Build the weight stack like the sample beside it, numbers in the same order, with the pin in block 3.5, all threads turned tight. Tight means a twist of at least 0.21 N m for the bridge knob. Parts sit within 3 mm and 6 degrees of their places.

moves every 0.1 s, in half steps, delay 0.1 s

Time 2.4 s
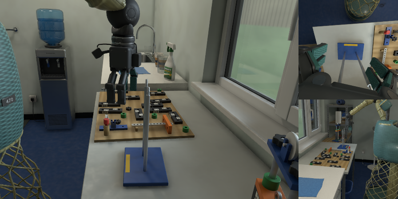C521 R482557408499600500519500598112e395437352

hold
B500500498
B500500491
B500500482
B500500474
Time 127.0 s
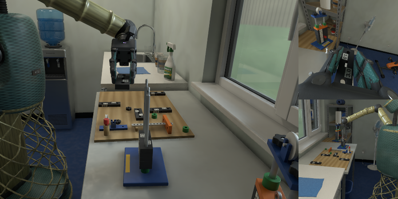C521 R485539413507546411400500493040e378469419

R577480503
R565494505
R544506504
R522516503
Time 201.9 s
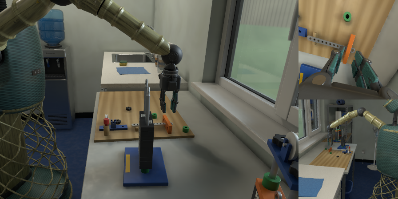C521 R524595483500600500599500517033e418480478

hold
hold
hold
R500502500
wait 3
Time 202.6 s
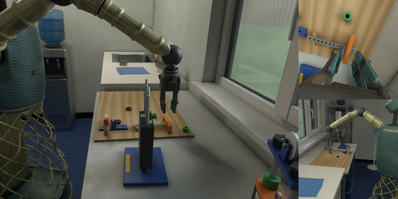C521 R524595483500600500599500517033e418480478

R500522502
R501546504
R501558504
R501552502
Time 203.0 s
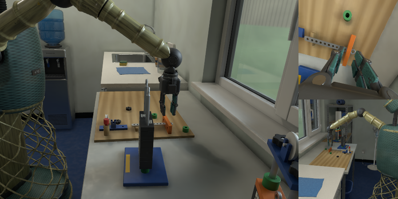C521 R524602483500600500599500517033e420484479

R500544502e512526494
R500536500
R500520498
hold
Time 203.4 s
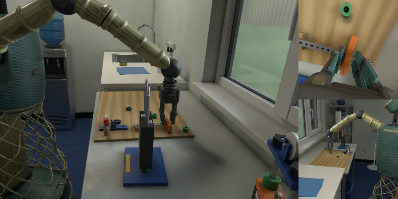C521 R524611483500600500599500517033e422488478

R500502502
R500502502500500500474
hold
hold
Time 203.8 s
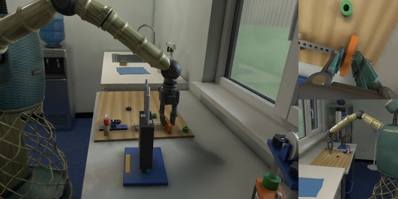C521 R524611483500600500599500517017e422488478

hold
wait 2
R500478500
R500450500
R497414495501500496500
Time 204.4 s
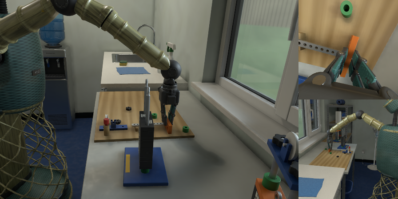C521 R524609483500600500599500517015e421486478

R490390490502502490500
R482386479505504481500e439410472
R475392467504504472500e424402458
R469400456505504468500
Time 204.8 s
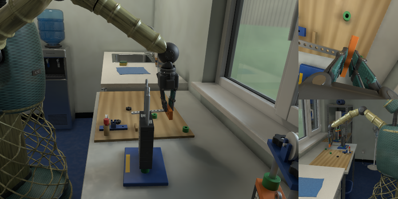C521 R522587480511599502598489515015e408467473

R466404453506504464500
R464410451506504464500
R463412448506504464500
R464416444504504464500
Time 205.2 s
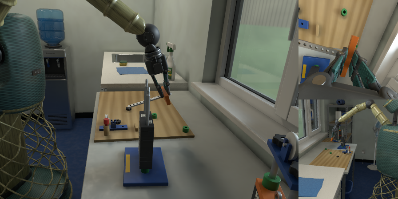C521 R515568469537593506592462511015e388450462

R464418442502504464500
R463420440500504463500
R463422440500504463500
R463426438500504463500
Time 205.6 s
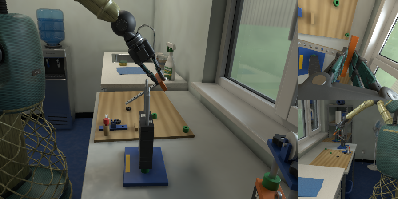C521 R507551457562578506578438508015e367440451

R461432436500504463500
R460438433498504463500
R458446433499502461500
R457454437501500461500e422520412
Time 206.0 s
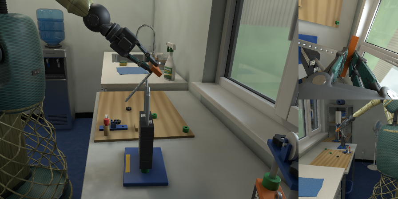C521 R499537442582557504557418506015e349438436

R458462435503500462500e424534404
R457468437503500462500e422550394
R455476436502500464500e422568384
R453484436504498464500e426580386
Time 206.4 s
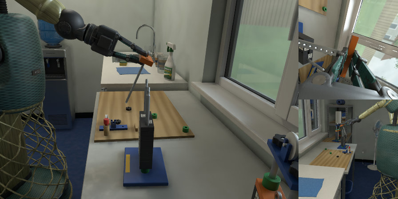C521 R490530428595532504531405504015e332448414

R457490439504498464500e433590392
R470500450505498468500e450592404
R488504462504498474500e472586424
R519514478502498482500e513566452
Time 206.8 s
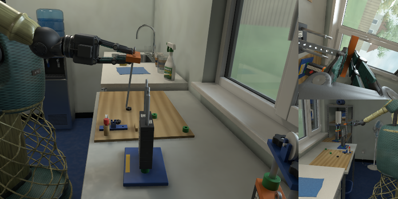C521 R483528415599508506508400501015e321467394

R547518490501498488500e551542477
R557518501
R548514507
R525504508
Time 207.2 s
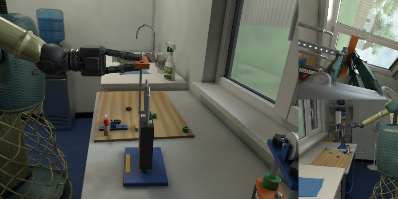C521 R492533413600501508501400500015e332473391

hold
hold
R500496502
R501498502500500498500
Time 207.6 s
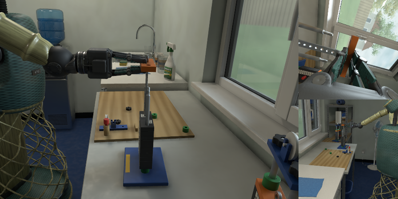C521 R494533413600501507501400500015e333473392

hold
hold
hold
hold
hold
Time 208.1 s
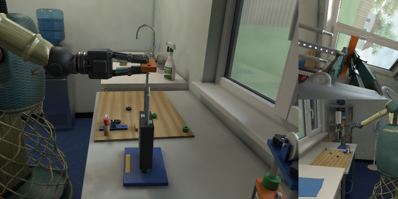C521 R494534413600500507500400500015e334473392

hold
R497494503
hold
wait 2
R503500505
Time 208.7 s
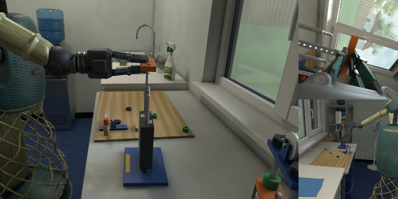C521 R494533413600500507500400500015e333473392

R504506507
R505510505
R501510504
R500510502
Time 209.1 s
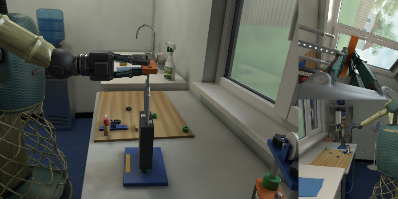C521 R495536414600500507501400500015e335474392

R498510501
R500506502
hold
hold
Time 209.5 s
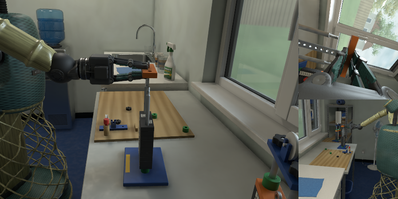C521 R495538414600500507500400500015e336475391

hold
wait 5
R497514503499500498500
R497534503499502496500
R498542501
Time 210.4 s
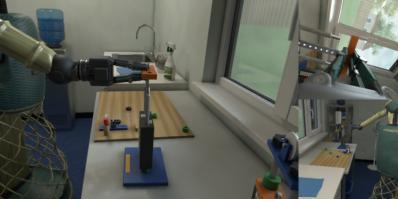C521 R494542414600499507499400500015e338476390

R500536502499500498500
R499530504
R497524503
R500514502
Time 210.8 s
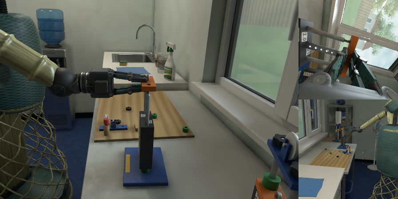C521 R494549414600499507499400501015e341480389

hold
R500496502
hold
hold
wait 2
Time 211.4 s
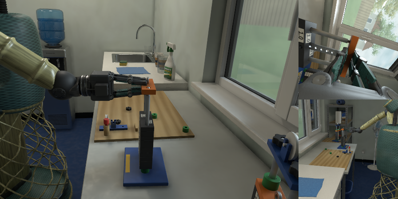C521 R495550414600499507499400501015e341481389

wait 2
R498498501
R498500501
R500504502
R500506502
R500510502e506502501
